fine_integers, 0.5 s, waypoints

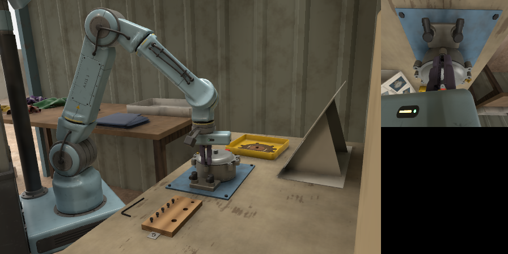R 381 -270 85, 1 -1 -100, -69 72 -1, 7. Base. Camera -103 -985 405, 51 83 -24, 85 -53 -4
38150,-26955,8480,-11762,29092,-188,667,0,0,0

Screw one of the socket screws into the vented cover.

37827,-27037,8466,-8265,30287,-193,2167,-6,-7,-3
